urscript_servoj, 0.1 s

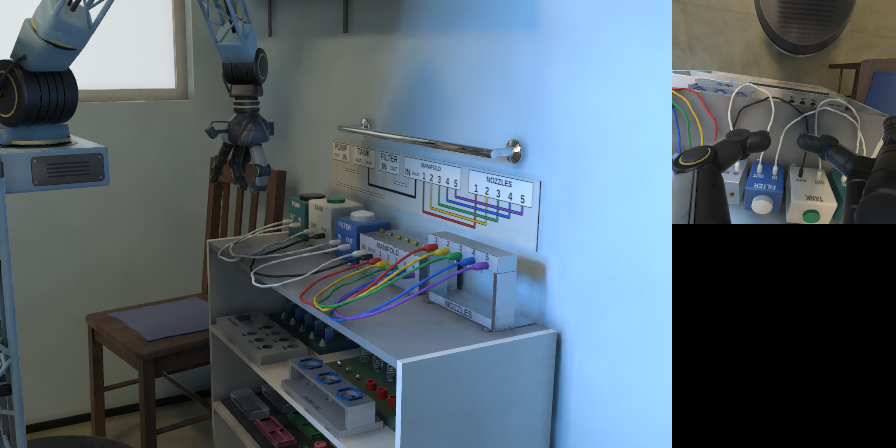R joints 66 39 65 135 122 -42 132, 498 -91 192, 1 0 -100, -2 100 0, 31, tips 0 -28 158, 30 124 157, 0 26 160, -30 124 157. Torso joints 537. Camera -270 -1702 491, 52 83 -21, 85 -53 0
servoj([1.1537, 0.6795, 1.1356, 2.3582, 2.1221, -0.7369, 2.3048])
rq_move(204)
set_thumb([0.000, -0.028, 0.158])
set_index([0.030, 0.124, 0.157])
set_middle([0.000, 0.026, 0.160])
set_ring([-0.030, 0.124, 0.157])
set_torso([0.537])

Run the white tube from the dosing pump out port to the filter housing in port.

servoj([1.1540, 0.6836, 1.1370, 2.3566, 2.1291, -0.7429, 2.3000])
set_thumb([0.000, -0.028, 0.157])
